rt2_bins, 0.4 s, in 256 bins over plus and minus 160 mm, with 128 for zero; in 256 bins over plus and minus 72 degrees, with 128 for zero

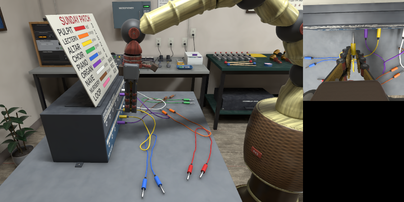R 770 -120 155, 8 -2 -100, -31 -95 0, 12. Base. Camera 895 552 494, -27 -87 -42, -95 30 -1

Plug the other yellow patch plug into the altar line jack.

0 137 125 129 128 128 129 255 128 128 128
